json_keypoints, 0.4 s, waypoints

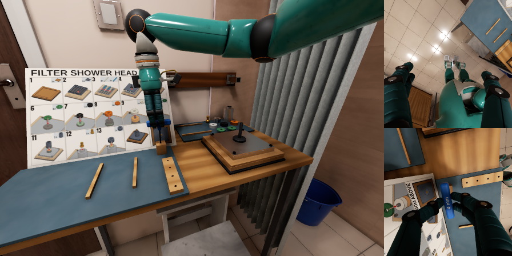R 489 -316 116, -6 -4 -100, -76 64 2, 12, tips 0 -15 146, 12 13 146, -12 15 146. L 342 184 389, 0 -7 -100, 4 -100 7, 126, tips 0 75 145, 12 -74 147, -12 -74 147. Base. Head -52 22. Camera 165 -73 252, 58 -73 -37, -78 -62 0
{"right": {"points": [496.0, -310.7, 236.1, 501.0, -326.1, 116.2, 476.4, -305.4, 116.8], "thumb": [0.0, -15.2, 145.9], "index": [11.5, 12.6, 146.3], "middle": [-11.5, 15.4, 146.3]}, "left": {"points": [341.8, 192.9, 508.6, 344.8, 111.4, 394.2, 338.5, 257.0, 383.6], "thumb": [0.0, 75.1, 145.4], "index": [11.5, -74.0, 146.6], "middle": [-11.5, -74.0, 146.6]}, "base": [0.0, 0.0, 0.000], "head": [-0.900, 0.383]}

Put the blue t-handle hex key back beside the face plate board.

{"right": {"points": [496.0, -310.8, 236.1, 506.1, -330.6, 116.0, 471.3, -301.3, 116.8], "thumb": [0.0, -22.6, 145.0], "index": [11.5, 21.8, 146.4], "middle": [-11.5, 22.9, 146.4]}, "left": {"points": [341.8, 192.6, 508.8, 344.7, 111.1, 394.4, 338.4, 256.7, 383.8]}}
